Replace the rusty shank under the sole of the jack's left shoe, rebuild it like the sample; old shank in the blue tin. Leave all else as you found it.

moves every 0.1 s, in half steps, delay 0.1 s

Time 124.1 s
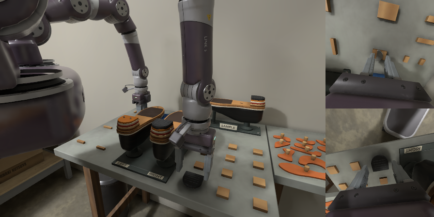C518 R517582349500600500411500545067e503458339 L468584461500600500545500589029e449464438

hold
hold
R500508500 L499506497
R500514500 L497512497
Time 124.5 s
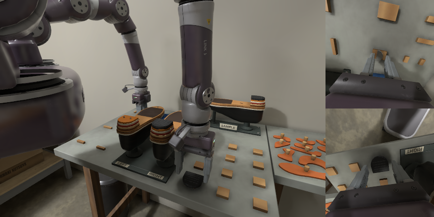C518 R517583349500600500411500545067e503459339 L468584461500600500545500589029e449464438

R498516499500502500500 L497516497501502498500
R499514497 L498514499
R499510497 L498508499
R499504497501500498500
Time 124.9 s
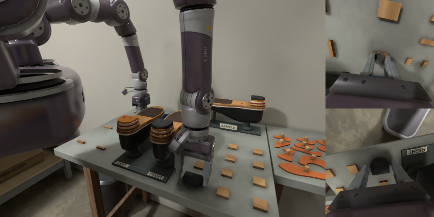C518 R517587349500600500411500545067e504462340 L468588461500600500546500589029e449467439

hold
hold
R500498500
R500498500500500500460 L501498498500500500470
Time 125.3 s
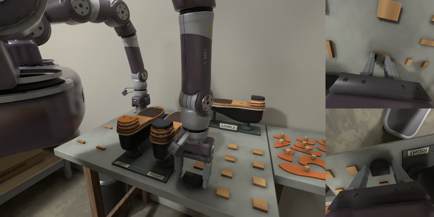C518 R517587349500600500411500545067e504462340 L468588461500600500546500589029e449467439

R501498498500500500460
R499498497500500500460
R499498497500500500490
R498496499500500500490 L498496499
R500484500500500500490 L498486499
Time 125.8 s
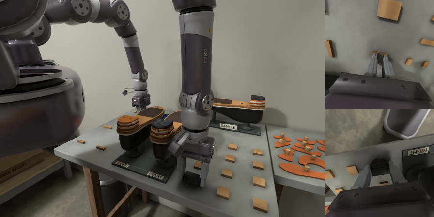C518 R517587349500600500411500545052e504462340 L468588461500600500546500589018e449467439

R501468498 L499468497
R499440497 L499436497
R499416497 L499410496
R498402499 L502394492
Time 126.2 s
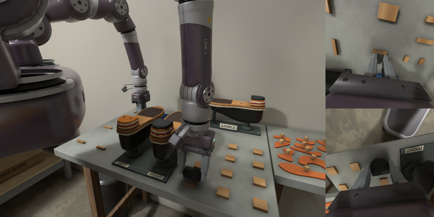C518 R517580349501600500411501545052e502456339 L468581461501600500546499589018e448461438

R498398499 L507390485499500502500
R498396499 L520396469
R493398502 L535410448
R475406513 L550434428
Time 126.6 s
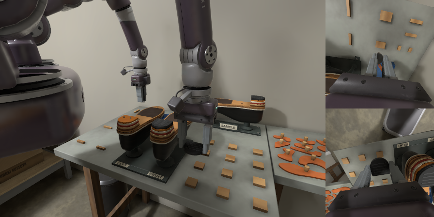C518 R517559349501600500411501545052e494438333 L470559457500600501545499589018e445443430

R454418525 L558458416
R434444538 L561476408
R418470547 L562490409
R410488551 L553516420
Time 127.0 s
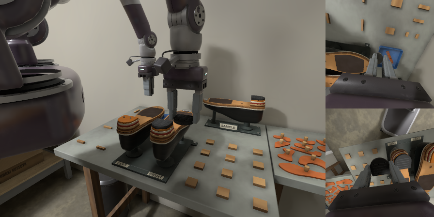C518 R508542354502600500411502546052e481426330 L481549441500600501546499589018e449435417

R408494553501498503500 L541536437
R406496552 L524540464
R406496552 L509530486
R407498550 L499516496
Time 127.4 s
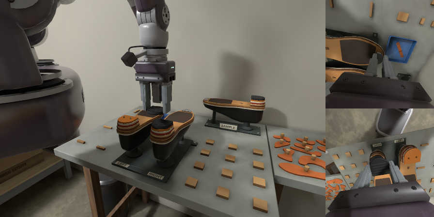C518 R490541366502600499411502545052e470424335 L490555428499600500546500589018e457439410

R407504548
R420522540
R438538529
R464540514
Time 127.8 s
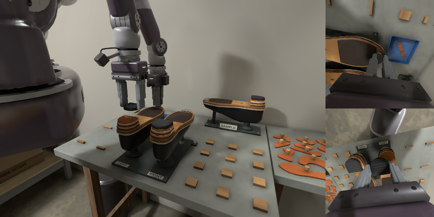C518 R472542376501600499411502545052e461426342 L490557427500600500546500589018e458440411

R487530502
R497516497
L499498497
hold
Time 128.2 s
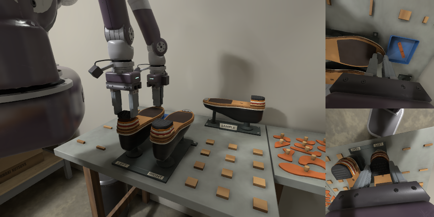C518 R467549379500600500411500545052e460430347 L490557428500600500546500589018e458440411

hold
R500500500
R501500503 L496500499500498500500
R499504502 L496504499
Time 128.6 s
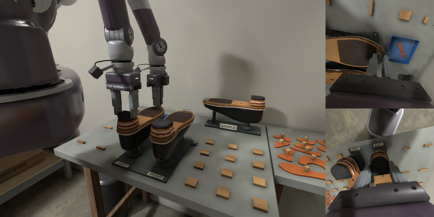C518 R467549379500600500411500545052e460431347 L490557428500600500546500589018e458440411

R498508499 L499508497
R499510497 L499508497
R499508497 L499506497
R501504498 L499504497
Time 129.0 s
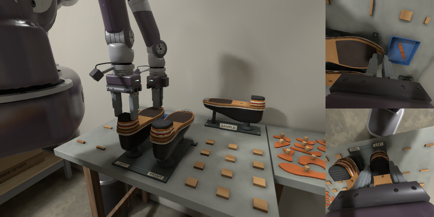C518 R467551379500600500411500545052e460432348 L490559428500600500545500589018e458442411

hold
hold
R501508498 L499506497
R501510498 L499510497
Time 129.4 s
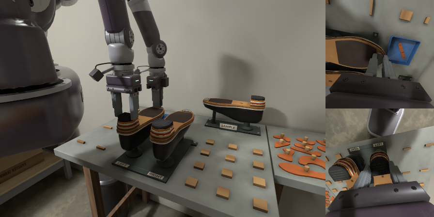C518 R467551379500600500411500545052e460432349 L490559428500600500545500589018e459442411

R501514498 L499514497
R501520498 L499520497
R501522498 L499524497
R500522500 L499526497
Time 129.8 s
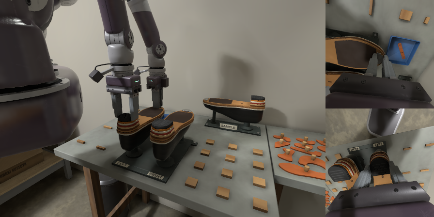C518 R467551379501600501410501545052e461432349 L490559428501600501545499589018e459442411

hold
R500520500
R500514500 L499516497
R500508500 L499506497
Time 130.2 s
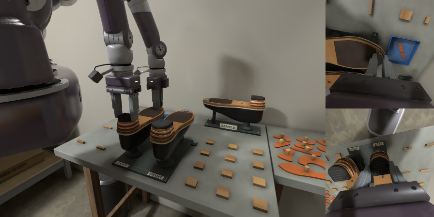C518 R467551379502600501410501545052e460432349 L490560428501600501545499589018e459443412

R500500500 L499500497
R500494500 L499494497
L499492497
R500494500
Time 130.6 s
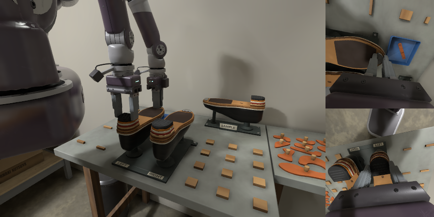C518 R467551379500600500410501544052e460432348 L490560428500600500545500589018e459442411

hold
hold
R500494500502502501515 L499492497500500500514
hold
R499496497500500500500 L497494497
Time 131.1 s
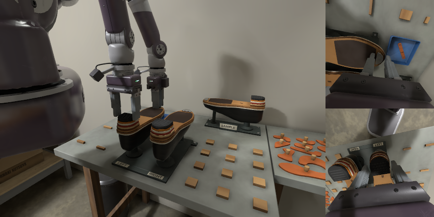C518 R468551379500600500411500545067e460432349 L490559428501600500545499589032e458442411

hold
R499492497 L499492497
R499476497 L499476497
R502454494500500500527 L493452502500500500540
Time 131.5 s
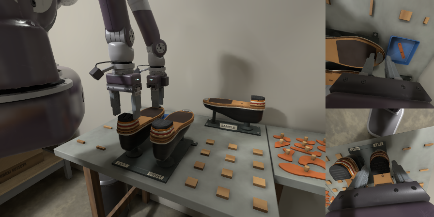C518 R468548379500600500411500545067e460430347 L490556428500600500545500589032e457440411

R507430485 L485424508500500500540
R515422467 L468414521500500500540
R525434447 L449424536501500503522
R528454444499500502500 L446444539
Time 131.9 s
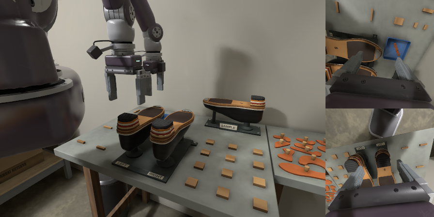C518 R470535374500600500410500545094e459422338 L485542431501600500545499589094e450431409

R522472457 L459464531
R512486475 L475482519500500500500
R506496489 L489492509
hold
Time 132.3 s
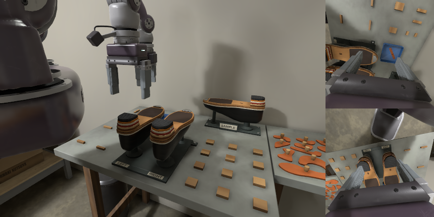C518 R474530367499600500411499545094e460417328 L478536437501600500545499589094e442425411

L499498497
hold
hold
hold
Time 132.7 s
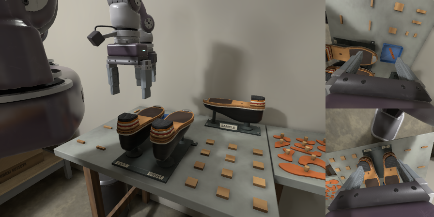C518 R474530367499600500411500545094e460417328 L478536437500600501545499589094e442425411

hold
hold
hold
hold
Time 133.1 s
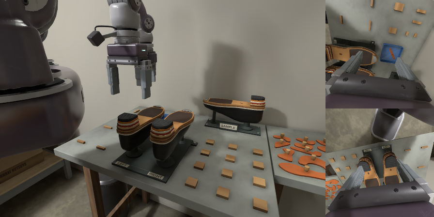C518 R474530367499600500411500545094e460417328 L478536437500600501545499589094e442425411

hold
hold
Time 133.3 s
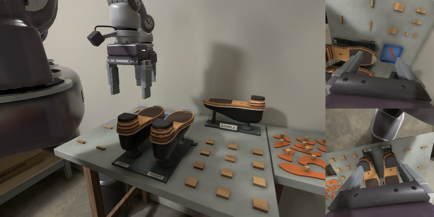C518 R474530367499600500411500545094e460417328 L478536437500600501545499589094e442425411

hold
R499498497
done
